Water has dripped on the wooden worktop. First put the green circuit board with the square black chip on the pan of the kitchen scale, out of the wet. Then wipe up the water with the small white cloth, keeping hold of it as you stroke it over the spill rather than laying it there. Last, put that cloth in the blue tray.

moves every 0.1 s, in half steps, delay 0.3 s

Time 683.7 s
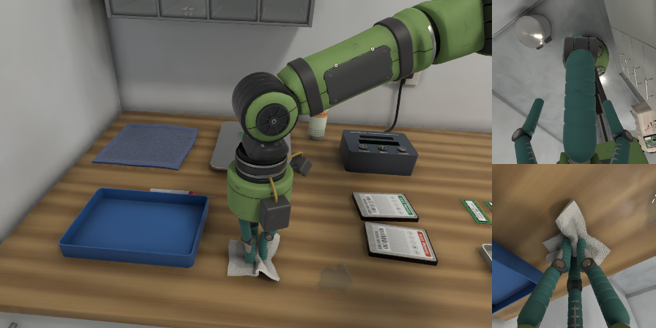C533 R509594341500600500598500480009e573508349 L470527247500600500508500600102e493482181

R510484496e494458494
Re502496500
hold
hold
hold
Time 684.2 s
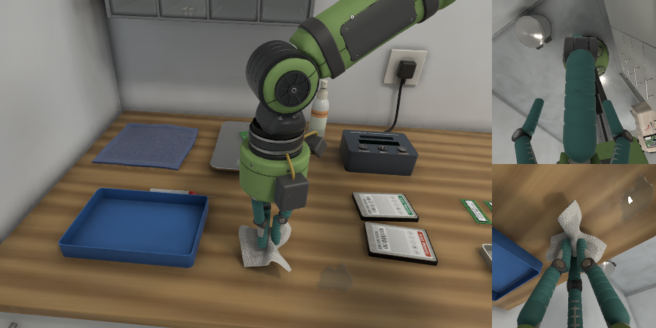C533 R513586340500600500598500479009e571492347 L470527246500600500508500600102e493482181

hold
hold
hold
R524512495
R549524490
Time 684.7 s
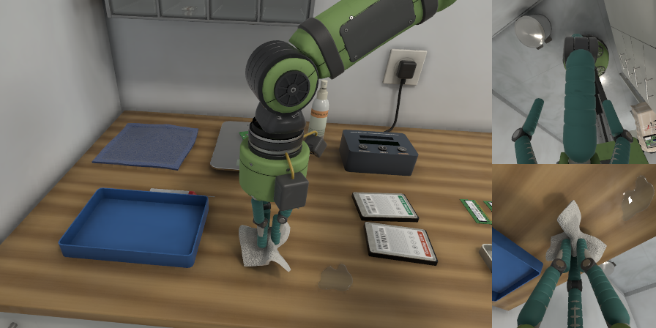C533 R513586340500600500598500479009e571492348 L470527246500600500508500600102e493481181

R571536487
R571538487
R564540491
R556538493
R554526495
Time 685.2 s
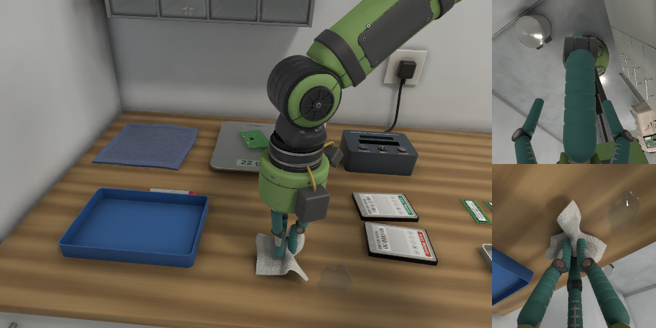C533 R522591339500600500598500480009e572486346 L470527246500600500508500600102e493481181

R554514495
R560504495500500500500
R562504495
R564504495
R558504491
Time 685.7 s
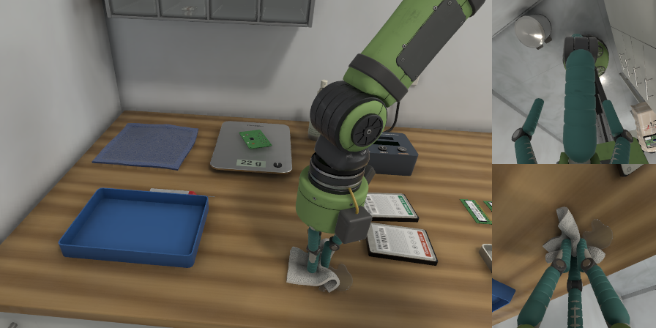C533 R533596337500600500598500480009e572481345 L470527246500600500508500600102e493481181

R545504478
R524504465
R492504464
R467504474
R446504489
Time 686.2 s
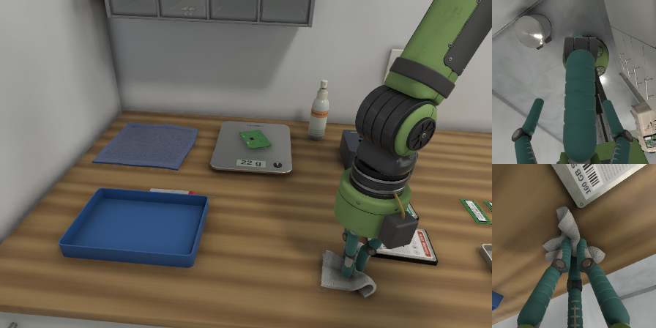C533 R544596335499600500598501480009e573476343 L470527246500600500508500600102e493481181

R438504499
R436504505
R436500507
R438488507
R436472507
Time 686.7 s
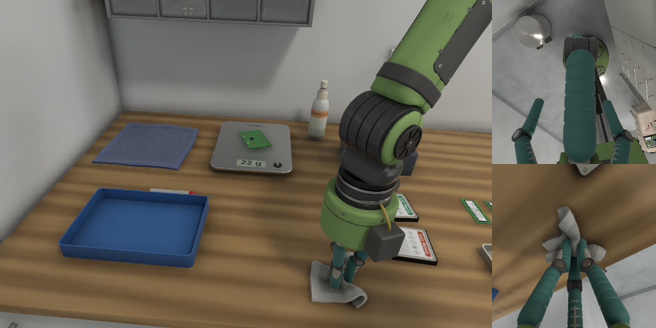C533 R535596331500600500598500479009e573482345 L470527246500600500508500600102e493481181

R431454515
R427442523
R429440527
R435448527
R457466520
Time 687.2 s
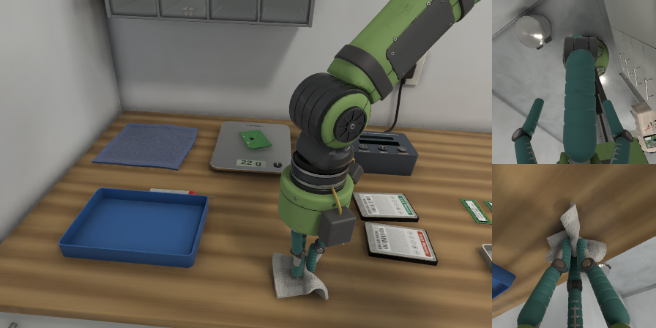C533 R521590334500600500598500480009e572486346 L470527246500600500508500600102e493481181

hold
hold
R500500502
hold
hold
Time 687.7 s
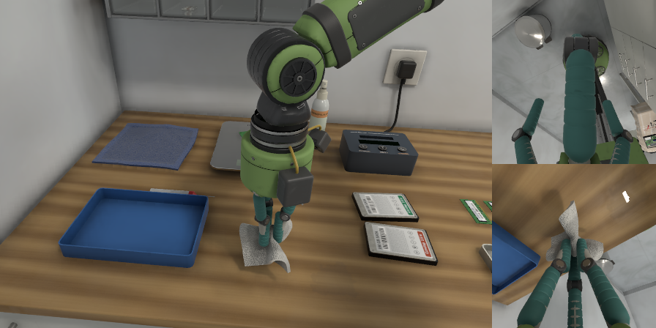C533 R513583337500600500598500480009e572490347 L470527247500600500508500600102e493481181

hold
hold
hold
R500500498
hold
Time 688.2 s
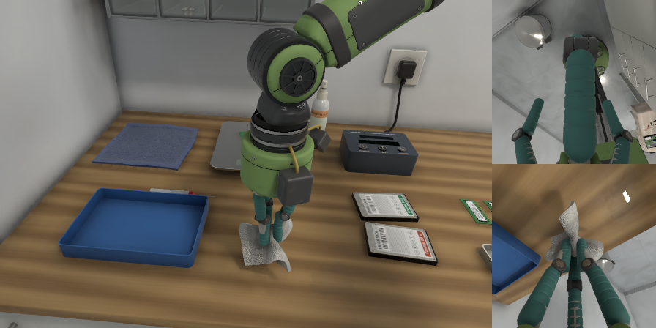C533 R513583338500600500598500480009e572490347 L470527246500600500508500600102e493481181

hold
hold
hold
hold
hold
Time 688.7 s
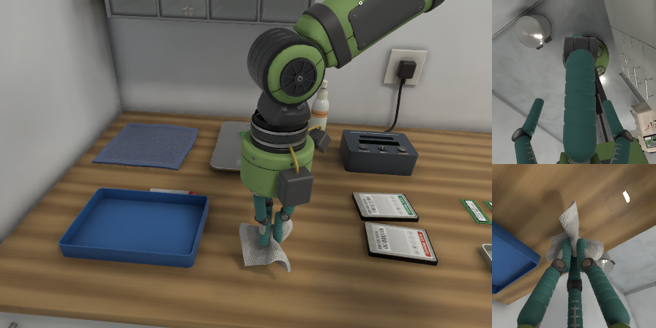C533 R513583338500600500598500480009e572490347 L470527246500600500508500600102e493481181

R476498509
R451496518
R439494525
R443496527e500676498
R449496526e485660485
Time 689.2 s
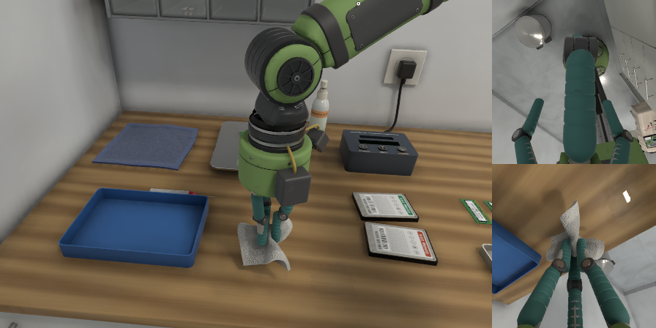C533 R509582338500600500598500480009e572495348 L470527246500600500508500600102e493481181

R447496522
R431496525
R410498532
R392498539
R384500543
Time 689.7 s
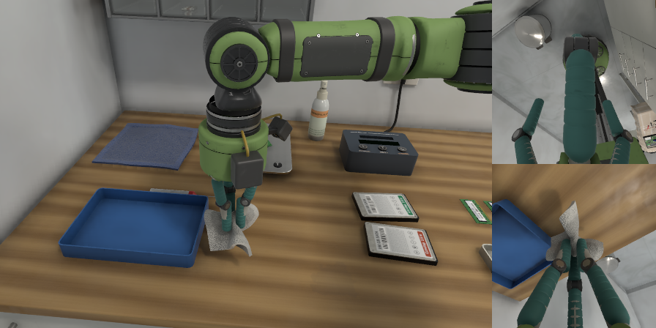C533 R497581344500600499598500479009e567525346 L470527247500600500508500600102e493481181

R386508543
R392516541
R414536534
R439554525
R465564516
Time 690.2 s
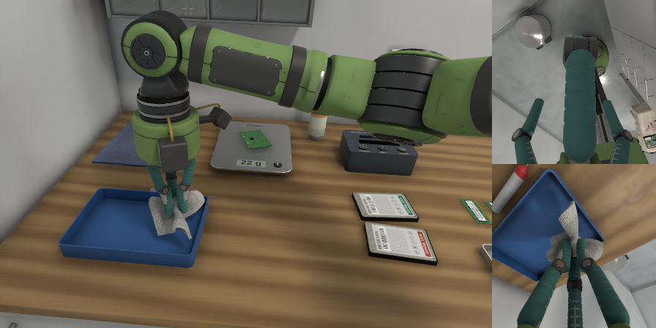C533 R474582352501600499598499480009e541533336 L470527247500600500508500600102e493481181

R483560511
R496542508
hold
hold
hold
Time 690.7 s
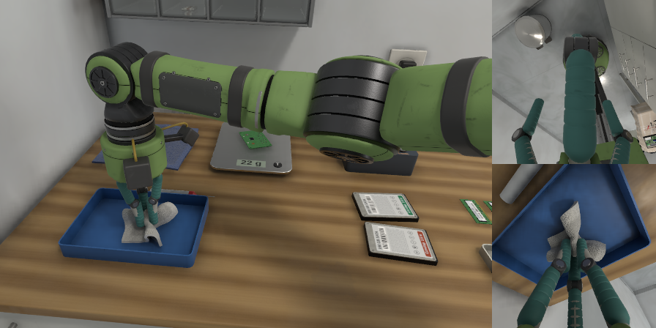C533 R466594355500600499598499480009e530534328 L470527246500600500508500600102e493481181

R500500502500500500531
hold
hold
hold
R500500498500500500512
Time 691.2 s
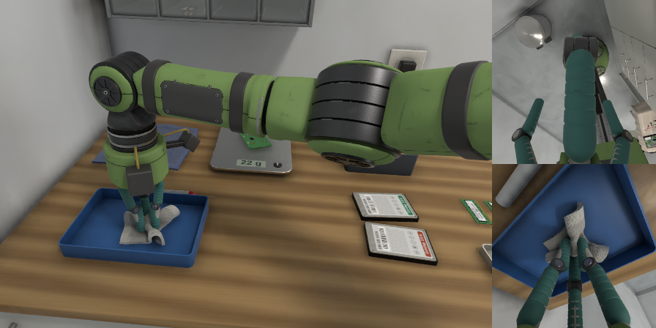C533 R466594356500600500598500480026e530534328 L470527246500600500508500600102e493481181

R500484498
R500464500500500500518
R504436498
R508412492500500500528
R519400485
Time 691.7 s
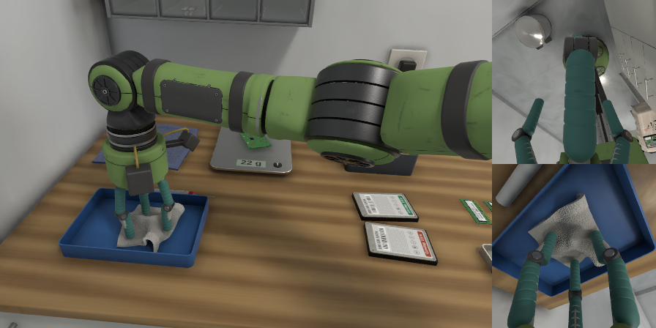C533 R466592355500600500598500480062e530534329 L470527246500600500508500600102e493481181

R527398479500500500524
R529412479
R527430481
R517456487
hold
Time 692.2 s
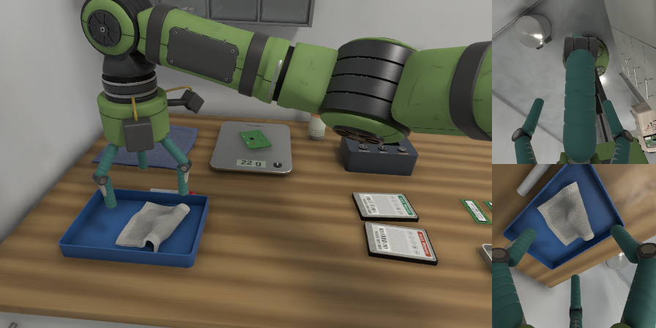C533 R469574353500600500598500480101e534530333 L470527246500600500508500600102e493481181

hold
hold
R500500500
hold
hold
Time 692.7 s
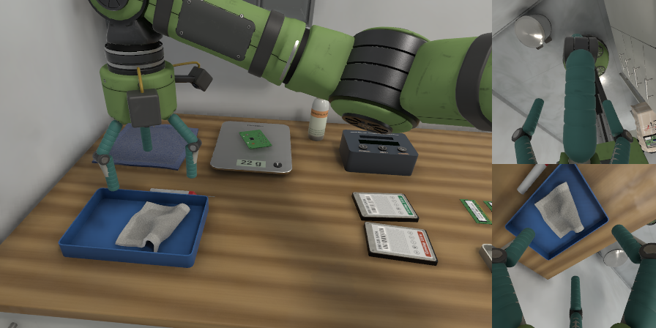C533 R472567351500600500598500480101e538528336 L470527246500600500508500600102e493481181

hold
hold
hold
hold
hold
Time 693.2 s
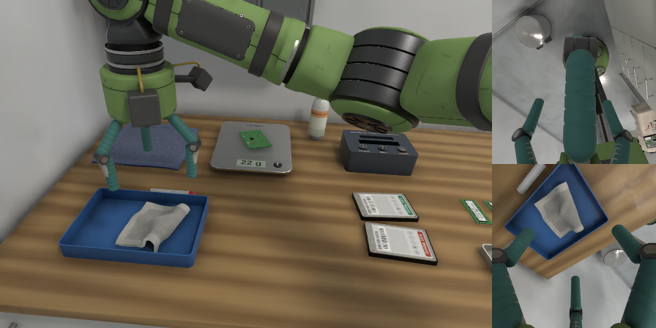C533 R472567351500600500598500480102e538528336 L470527246500600500508500600102e493481181

hold
hold
hold
hold
hold
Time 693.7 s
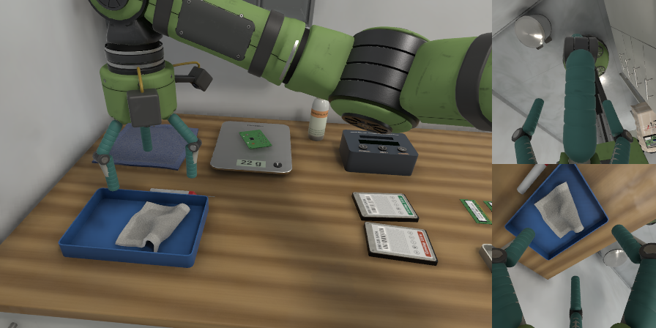C533 R472567351500600500598500480102e538528336 L470527246500600500508500600102e493481181

hold
hold
hold
hold
hold
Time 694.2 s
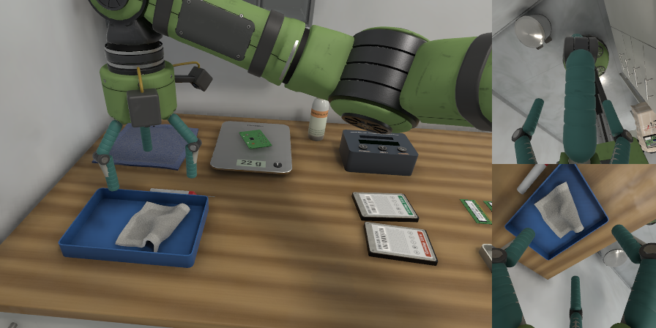C533 R472567351500600500598500480102e538528336 L470527246500600500508500600102e493481181

done
